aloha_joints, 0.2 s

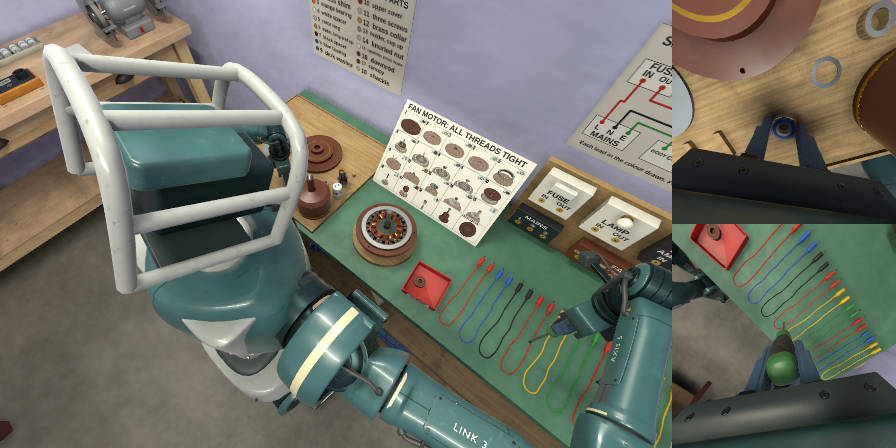R joints 118 83 -111 92 -86 97 -54, 401 -508 272, 0 0 -100, 89 -46 0, 29. L joints 57 68 -85 100 -107 68 1, 401 370 25, 0 0 -100, -54 -84 0, 34. Torso joints 448. Base. Camera -10 -288 928, 36 37 -85, 67 -74 -3
[1.001, 1.192, -1.478, 1.741, -1.864, 1.179, 0.025, 0.31, 2.055, 1.444, -1.932, 1.606, -1.506, 1.691, -0.943, 0.26, 0.448, 0.000, 0.000, 0.000]

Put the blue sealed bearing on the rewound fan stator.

[1.018, 1.208, -1.467, 1.765, -1.852, 1.205, 0.027, 0.23, 2.055, 1.444, -1.931, 1.606, -1.506, 1.691, -0.943, 0.00, 0.448, 0.000, 0.000, 0.000]
